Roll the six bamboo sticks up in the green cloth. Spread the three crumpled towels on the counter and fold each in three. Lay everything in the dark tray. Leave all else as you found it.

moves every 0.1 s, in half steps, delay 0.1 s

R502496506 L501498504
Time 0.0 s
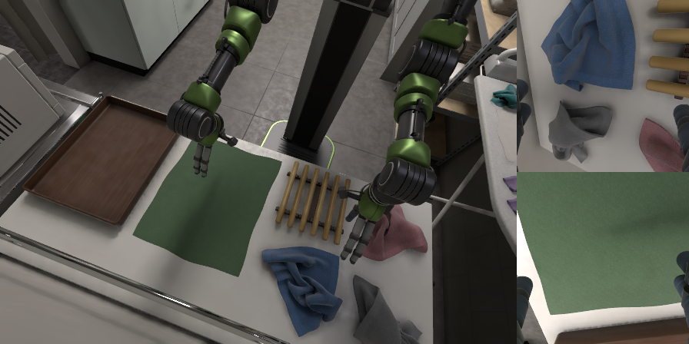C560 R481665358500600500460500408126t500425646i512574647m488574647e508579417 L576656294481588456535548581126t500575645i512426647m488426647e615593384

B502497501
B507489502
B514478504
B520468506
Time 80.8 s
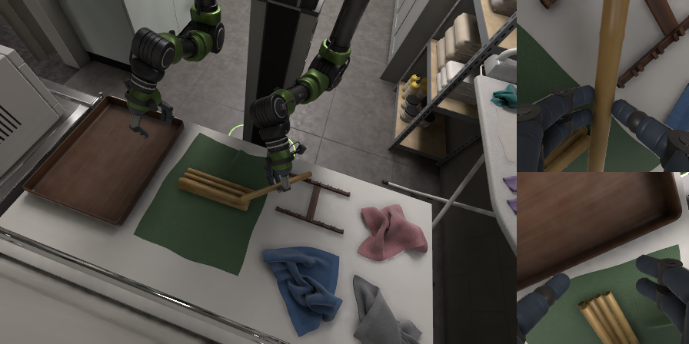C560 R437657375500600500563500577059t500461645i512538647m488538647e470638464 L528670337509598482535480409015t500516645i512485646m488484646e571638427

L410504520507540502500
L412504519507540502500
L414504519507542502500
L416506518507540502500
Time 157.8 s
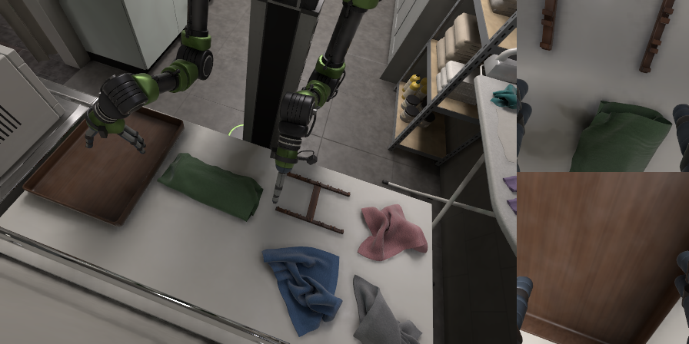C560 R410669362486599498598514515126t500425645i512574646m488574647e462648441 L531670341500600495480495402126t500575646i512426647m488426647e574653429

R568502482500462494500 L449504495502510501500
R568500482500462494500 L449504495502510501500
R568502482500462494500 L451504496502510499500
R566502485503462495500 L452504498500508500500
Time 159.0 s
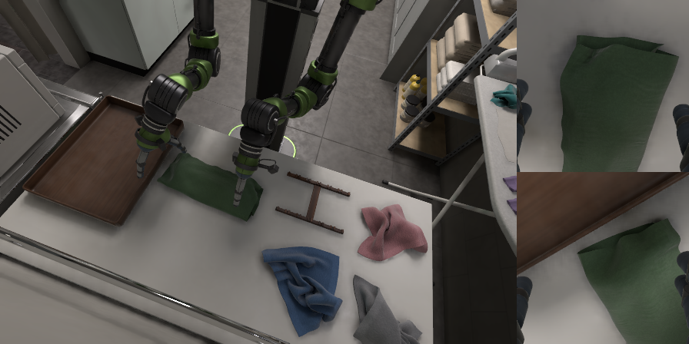C560 R447672352497600497563505578126t500425645i512574646m488574647e469650447 L505674338500600498465498406126t500575646i512426647m488426647e563651418

R570520484503462497500 L461520492
R571532486503462497500 L464526491501504502500
R563542489501468498500 L471532491
R554544492501474498500 L477532490
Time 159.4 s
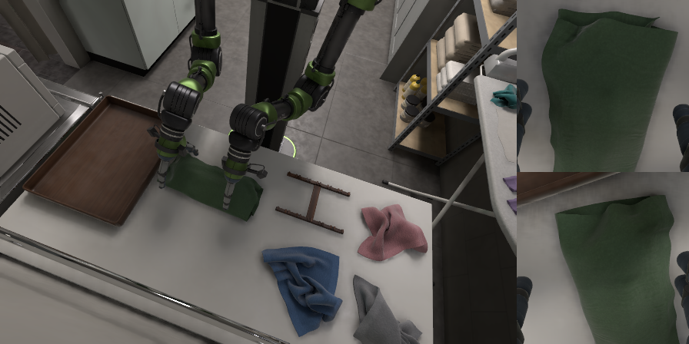C560 R458677349498600498546503589126t500425645i512574646m488574647e471651448 L499678336499600499463498407126t500575646i512426647m488426647e560650415

R538538496501482498500 L484528494500502500500
R526526497499486498500 L491520496
R514514498
R506506500 L498502501
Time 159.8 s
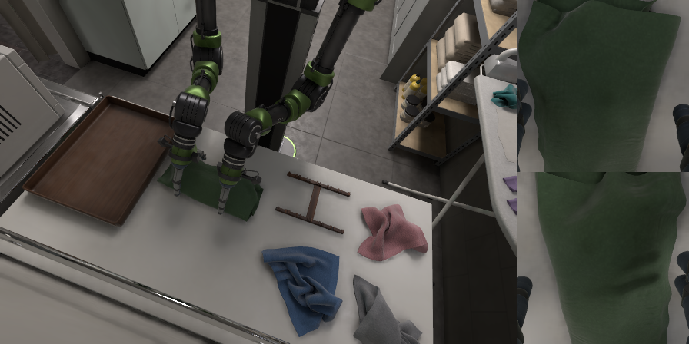C560 R463682349499600498537502593126t500425645i512574646m488574647e471651449 L497682335500600499462499407126t500575646i512426647m488426647e559650415

R502500501500500500500
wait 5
L502498501
hold
hold
hold
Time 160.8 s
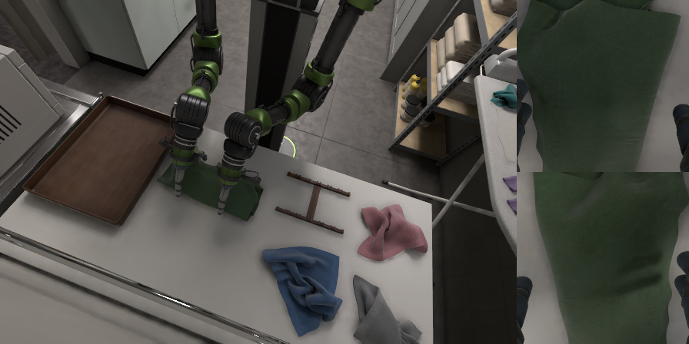C560 R463683348499600498537502593126t500425645i512574646m488574647e471651449 L497682335499600499462499407126t500575646i512426647m488426647e559650415

R500500500 L501500502
R499502498 L500502500
R497506497 L499506498
R497510497 L499510498
R498514494502500499500 L499514498
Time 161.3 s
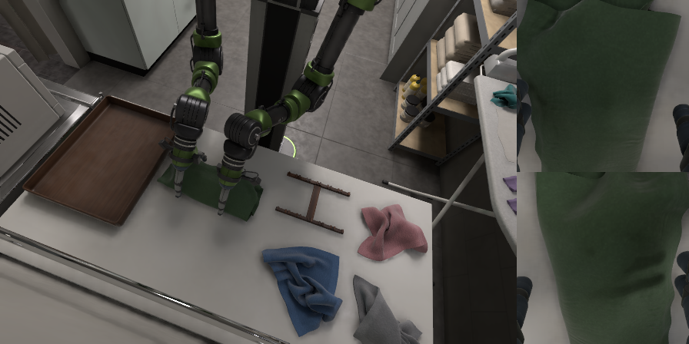C560 R463684348499600498537502593126t500425645i512574646m488574647e471651449 L497684335499600499462499407126t500575646i512426647m488426647e559650414

R499516496 L499516498
R499518498 L499518498
R501520502 L500520500
R501518502 L501520502
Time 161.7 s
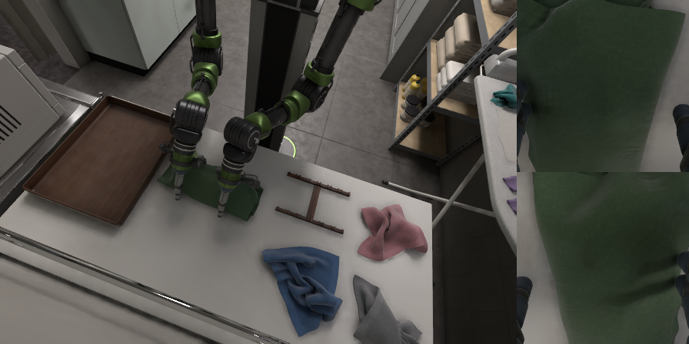C560 R463687347500600499538501593126t500425645i512574646m488574647e471651448 L496687334499600499462499407126t500575646i512426647m488426647e559650415

R501516504 L501516504
R501514504 L502514506
R501512504 L502512506i500501500
R503508503 L503508503
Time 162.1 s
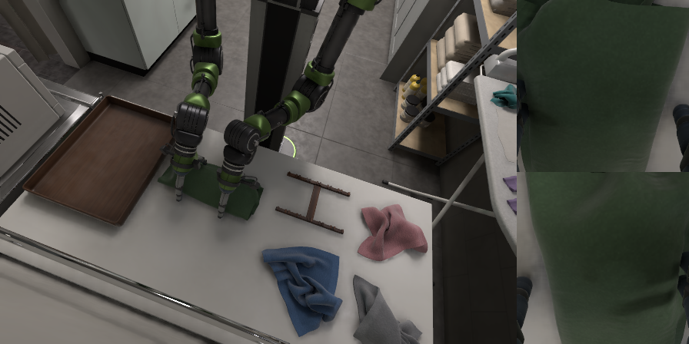C560 R463690348500600499538501593126t500425645i512574646m488575646e471651449 L497690335500600499462499407126t500575646i512425647m488425647e560650415

Rm500498500 L502506501i500502500m500501500
Ri500499501 Li500502500
R501500502 L501502502
hold
Rm500498501
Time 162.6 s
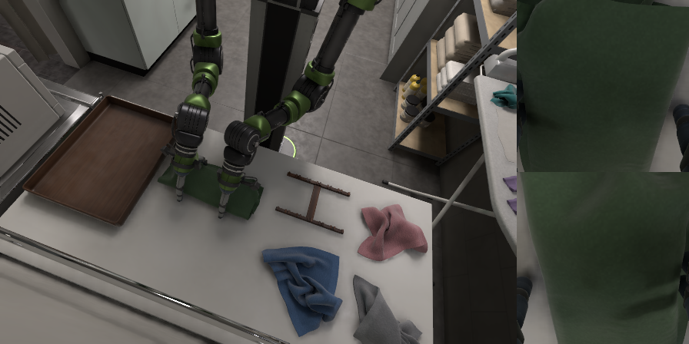C560 R463690348500600499537501593126t500425645i512574647m488574646e471651449 L497690335500600499462499407126t500575646i512425646m488425646e560650415

Li500502501
Rt500504500i500495500m500493501 Lt500496500i500507501m500506501
R501500504t500512500i500487500m500487501 L501500504t500488500i500514501m500513501
R502500506t500512500i500488500m500487500 L503500505
R504500507t500511500i500489500m500488500 L504500507t500490499i500513500m500512500
R504500507t500511500i500488500m500488500 L504500509t500490500i500512500m500511500
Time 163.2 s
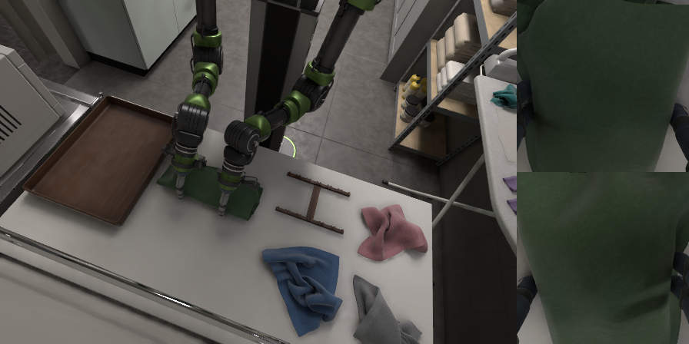C560 R463690348500600499537501593111t500435646i512564647m488564647e471651450 L497690335500600499462499407112t500565646i512436646m488435647e560650416

R504500509t500511500i500488500m500488500 L503500510t500489500i500512500m500512500
R503500510t500511500i500488500m500489500 L503502510t500488500i500511500m500512500
R503500510t500508501i500494501m500493501 L503502510t500501500i500502500m500506500
R502500508t500518501i500488501m500486501 L504502509t500495501i500505501m500504501
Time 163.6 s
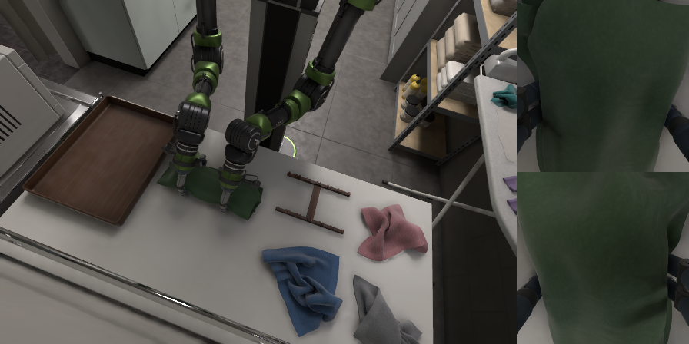C560 R464690349500600499537501593099t500440645i512556646m488557646e472651451 L497690337500600499463499407099t500560645i512443646m488443646e561650417

R504500509t500526500i500482501m500480501 L504500509t500485501i500511501m500511501
R504500509 L504502509t500476501i500517501m500516501
R504500509t500524500i500482501m500480501 L504502509t500475500i500519501m500518501
R502502508t500517498i500484499m500483499 L504502509t500479498i500518499m500518499
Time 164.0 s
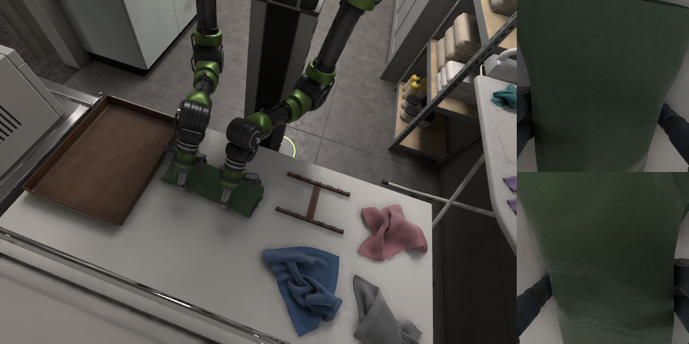C560 R464690351500600499537501593078t500454646i512549647m488549647e472651452 L498690338500600499462499407079t500548646i512451647m488451647e562651418

R502502508t500511499i500488499m500486499 L503504510t500485498
R502502508t500507499i500490499m500489499 L503504510t500491498i500513499m500513499
R504502507t500505500i500492500m500492500 L503502510t500494499
R504500509t500503500m500494500 L504502509i500507500m500506500
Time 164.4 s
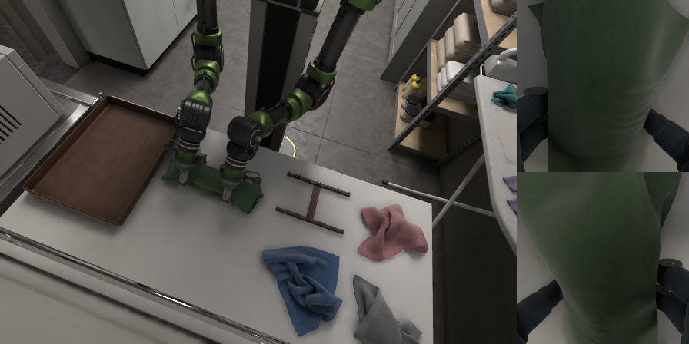C560 R465690352500600500537501593051t500466645i512535646m488535646e472652454 L498690339500600499462499407049t500532644i512466646m488466646e563651419

R504500509t500502500 L504502509
L504502507t500499500
R502502506 Lt500500501
Rt500501500 Li500501501m500501501
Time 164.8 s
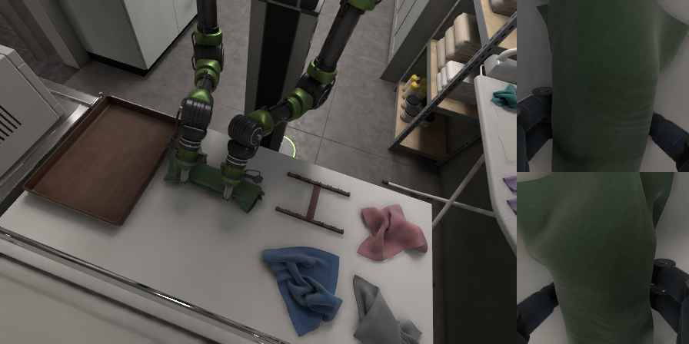C560 R465690353500600499537501593047t500467645i512532646m488531646e472652455 L499690340499600499462499407044t500532644i512470646m488470646e563651420

hold
L501502504
Rt500500501
hold
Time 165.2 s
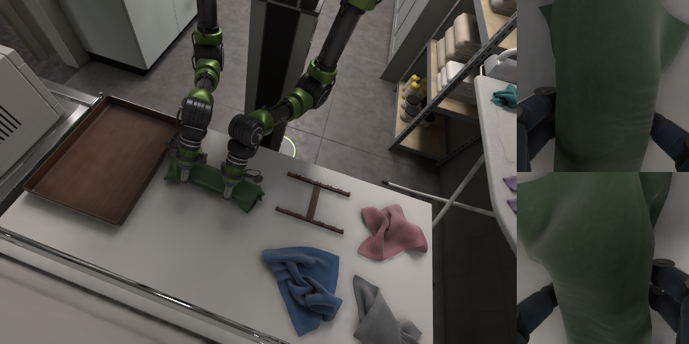C560 R465690353500600499538501593047t500467645i512531646m488531646e472652455 L499690340499600499462499407045t500533645i512471646m488471646e564651420

hold
Rt500501500
Lt500499500
hold
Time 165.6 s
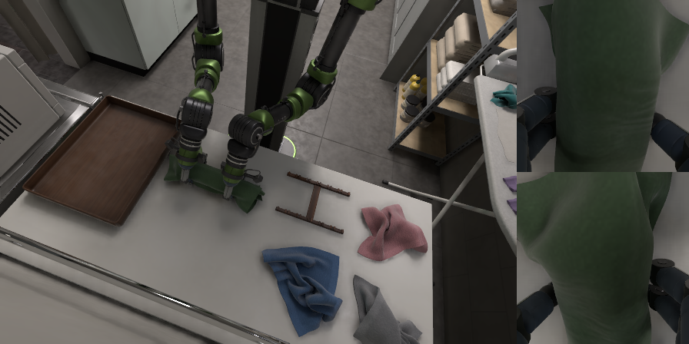C560 R465690353500600499537501593047t500466646i512531646m488531646e472652455 L499690341500600499462499407045t500533645i512471646m488471646e564651420

hold
hold
hold
R501500502498500501500t500498500i500503501m500502501 L503502503498500501500t500502501i500497501m500497501
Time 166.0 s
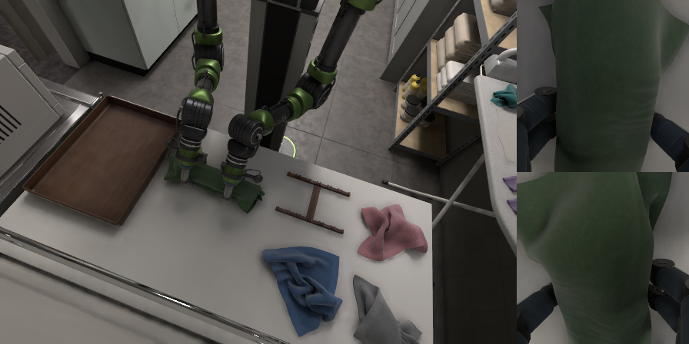C560 R465690353500600499537501593047t500466646i512531646m488531646e472652455 L499690341500600499462499407045t500533645i512471646m488471646e564651420

R501500504496500501500t500489501i500513502m500513502 L503502503496500501500t500512501i500486501m500486501
R503502505t500478500i500524501m500524501 L503502505t500523501i500474501m500475501
R504502507496500501500t500476500i500526500m500527500 L504504507t500524499i500472500m500472500
R504504507i500524498m500524498 L504506509i500474499m500474499
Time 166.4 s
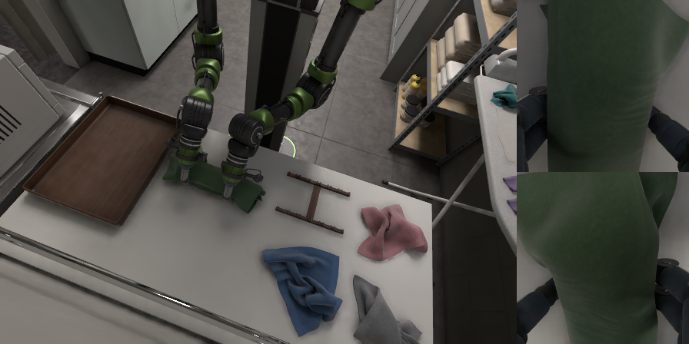C560 R465690354499600498537502593083t500448646i512548648m488548648e472652456 L499690341499600497462497407082t500552647i512453648m488453648e564651420

R502506508t500491499i500518497m500518497 L504506509i500480498m500481498
R504504507i500512498m500512498 L503506510i500486497m500487497
R504502509 L503504510
R504500509 L504502509i500497499m500497499
